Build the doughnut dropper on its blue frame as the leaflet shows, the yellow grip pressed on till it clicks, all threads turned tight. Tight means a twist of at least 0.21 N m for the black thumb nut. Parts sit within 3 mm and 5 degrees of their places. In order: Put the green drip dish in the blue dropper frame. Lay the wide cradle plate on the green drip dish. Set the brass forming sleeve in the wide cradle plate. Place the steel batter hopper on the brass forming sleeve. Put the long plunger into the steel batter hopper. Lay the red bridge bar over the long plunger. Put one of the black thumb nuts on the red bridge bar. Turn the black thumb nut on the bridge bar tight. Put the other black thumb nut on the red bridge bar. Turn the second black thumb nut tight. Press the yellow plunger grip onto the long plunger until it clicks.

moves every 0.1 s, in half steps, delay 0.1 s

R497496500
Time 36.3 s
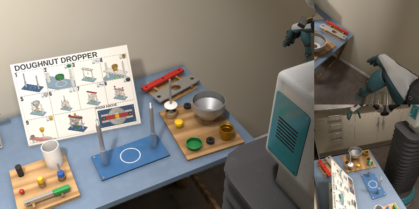C538 R611682542500600500460500592096t515488623i521606624m504606625r487607622l472604602e659677464

R497490500
R497476500e506478498
R498462497e505460497
R499452498e504450495
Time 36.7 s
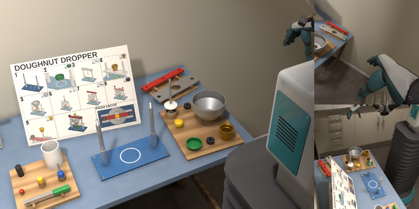C538 R611680542500600500460500592096t515488623i521606624m504606625r487607622l472604602e658677465

R498460497e504458495
R496478498e504474495
hold
hold
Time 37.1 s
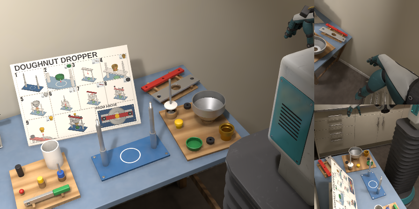C538 R611674542500600500460500592096t515488623i521606624m504606625r487607622l472604602e658669464

hold
hold
hold
R496498498
R497510495500502500500
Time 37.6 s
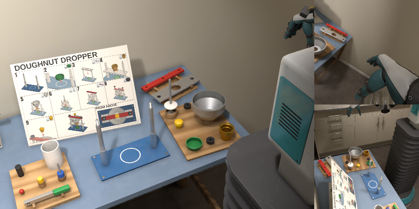C538 R611674542500600500460500592096t515488623i521606624m504606625r487607622l472604602e658669464

R494532487500506500500
R490560475500510500500
R488582462500514500500
R491592452500516500500
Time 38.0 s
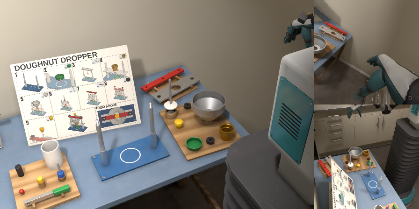C538 R611680540500600500463500593096t515488623i521606624m504606625r487607622l472604602e657673460

R495590445500518500500
R499576447500516500500
R501558456502512499500
R501534473502508499500
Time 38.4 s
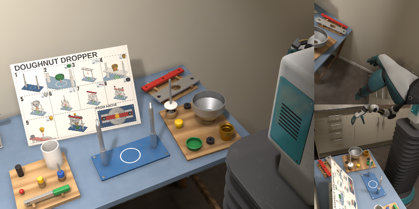C538 R610697531499600500473500596096t515488623i521606624m504606625r487607622l472604602e653683445

hold
hold
hold
hold
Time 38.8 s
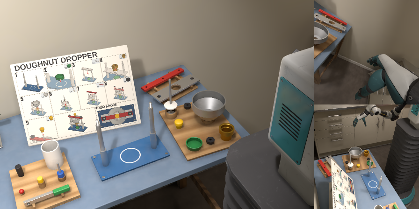C538 R610702528500600501477499597096t515488623i521606624m504606625r487607622l472604602e652685439

hold
R496494498
hold
hold
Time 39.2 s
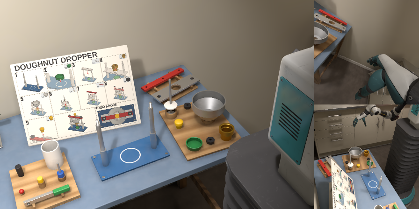C538 R610701528500600500477499597096t515488623i521606624m504606625r487607622l472604602e652685439

hold
B500500501
B499499506
B498497514
B497495524
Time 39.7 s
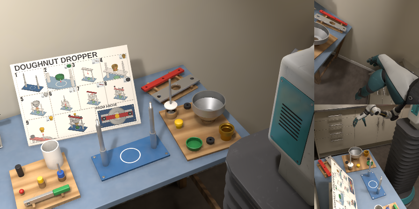C538 R609701528500600500476499597096t515488623i521606624m504606625r487607622l472604602e651685440

B496493534
B495491542
B494490551
R497496500 B494488558
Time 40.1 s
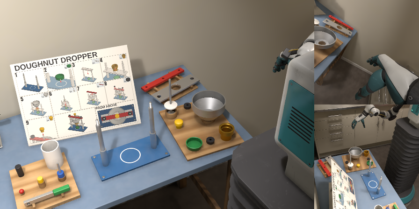C538 R598701531500600500464500593096t515488623i521606624m504606625r487607622l472604602e650685449

B493487566
B493485571
B492485576
B491483581
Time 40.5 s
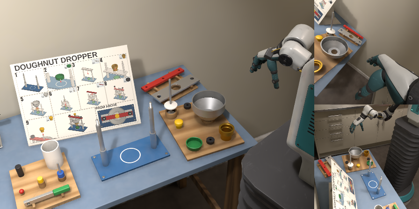C538 R581701533500600500449499586096t515488623i521606624m504606625r487607622l472604602e647685459

B491483583
B491482587
B491483587
B491482587
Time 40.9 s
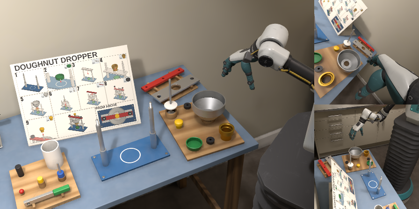C538 R554701529500600500428500569096t515488623i521606624m504606625r487607622l472604602e636685478

B491483585
B491483583
B492484579
B492484575
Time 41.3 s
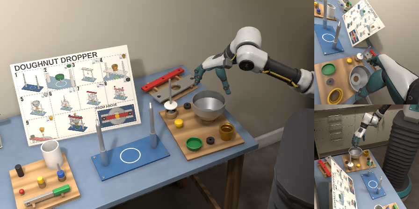C538 R534701522500600500415500552096t515488623i521606624m504606625r487607622l472604602e627685487

B493486569
B493487563
B494489557
B494490549
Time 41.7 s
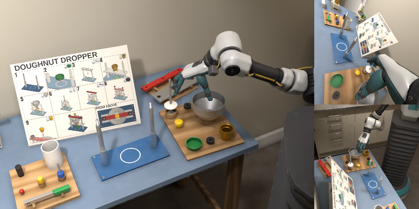C538 R518701512500600500406500535096t515488623i521606624m504606625r487607622l472604602e615685496

B495492540
B496494531
B498496522
B499498512
